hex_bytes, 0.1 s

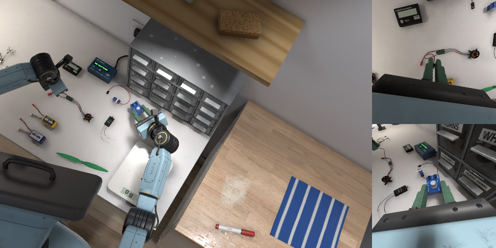R 68 1429 645, -46 47 75, 82 -11 57, 33. L -231 1403 701, 13 98 13, 59 3 -81, 7. Camera 1479, 16 91 38, 98 -17 0

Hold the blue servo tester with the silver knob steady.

8207EA80781281774EFFF81A7E87FF7F48138DFFFF
